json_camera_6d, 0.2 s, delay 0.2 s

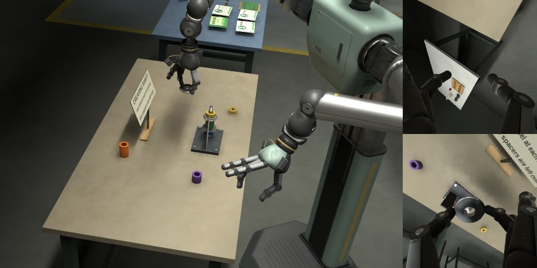R -54 -179 1874, -8 81 59, -59 -51 62, 49, tips 0 -35 145, 23 87 141, 0 32 146, -23 78 145. L 145 158 1434, -57 80 18, 80 48 36, 64, tips 0 41 144, 23 -102 129, 0 -41 147, -23 -102 129. Base. Camera 2065, 7 -81 -58
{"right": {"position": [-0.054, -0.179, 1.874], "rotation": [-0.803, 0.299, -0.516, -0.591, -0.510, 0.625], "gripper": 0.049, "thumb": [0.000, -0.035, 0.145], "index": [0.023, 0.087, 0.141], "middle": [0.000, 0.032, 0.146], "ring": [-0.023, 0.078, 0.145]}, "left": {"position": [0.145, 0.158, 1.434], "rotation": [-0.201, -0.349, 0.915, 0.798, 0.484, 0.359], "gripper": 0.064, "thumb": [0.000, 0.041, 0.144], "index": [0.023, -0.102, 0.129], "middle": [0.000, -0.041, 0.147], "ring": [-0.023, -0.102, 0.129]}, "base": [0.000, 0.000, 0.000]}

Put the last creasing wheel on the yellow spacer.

{"right": {"position": [0.023, -0.166, 1.928], "rotation": [-0.803, 0.303, -0.512, -0.592, -0.504, 0.629], "gripper": 0.034, "thumb": [0.000, -0.021, 0.142], "index": [0.023, 0.087, 0.141], "middle": [0.000, 0.010, 0.140], "ring": [-0.023, 0.079, 0.145]}, "left": {"position": [0.145, 0.158, 1.434], "rotation": [-0.201, -0.349, 0.915, 0.798, 0.484, 0.359], "gripper": 0.064, "thumb": [0.000, 0.041, 0.144], "index": [0.023, -0.102, 0.130], "middle": [0.000, -0.040, 0.147], "ring": [-0.023, -0.102, 0.130]}, "base": [0.000, 0.000, 0.000]}
